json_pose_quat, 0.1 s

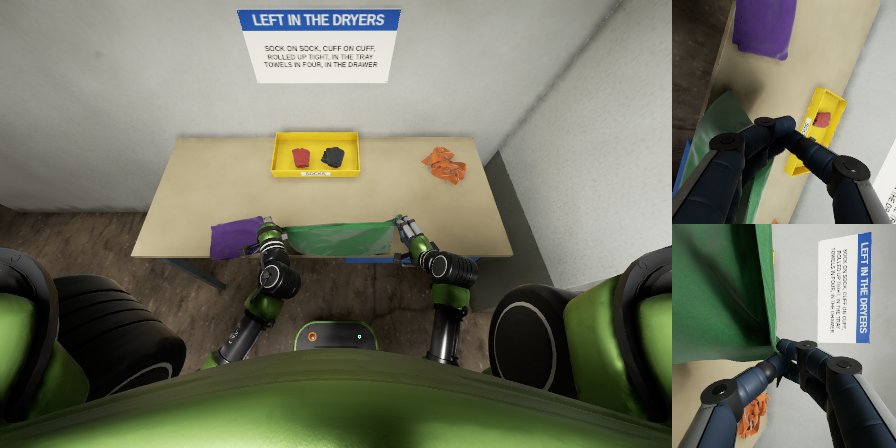R 434 -194 1124, 91 33 -27, 25 9 96, 0, tips 0 -3 145, 12 2 147, -12 3 147. L 415 193 1114, 61 21 -76, 72 26 64, 0, tips 0 4 145, 12 1 146, -12 -4 148. Base. Head 0 63. Camera 94 1 1784, 45 0 -89, 0 -100 0
{"right": {"position": [0.434, -0.194, 1.124], "rotation": [0.347, 0.455, 0.652, 0.497], "gripper": 0.000, "thumb": [0.000, -0.003, 0.145], "index": [0.012, 0.002, 0.147], "middle": [-0.012, 0.003, 0.147]}, "left": {"position": [0.415, 0.193, 1.114], "rotation": [0.199, 0.540, 0.769, 0.279], "gripper": 0.000, "thumb": [0.000, 0.004, 0.145], "index": [0.012, 0.001, 0.146], "middle": [-0.012, -0.004, 0.148]}, "base": [0.000, 0.000, 0.000], "head": [0.000, 1.100]}

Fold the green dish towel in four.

{"right": {"position": [0.434, -0.195, 1.124], "rotation": [0.347, 0.456, 0.653, 0.496], "thumb": [0.000, 0.021, 0.131], "index": [0.012, -0.016, 0.137], "middle": [-0.012, -0.016, 0.137]}, "left": {"position": [0.414, 0.193, 1.114], "rotation": [0.198, 0.540, 0.769, 0.280], "thumb": [0.000, -0.019, 0.132], "index": [0.012, 0.017, 0.137], "middle": [-0.012, 0.018, 0.136]}, "head": [0.001, 1.099]}
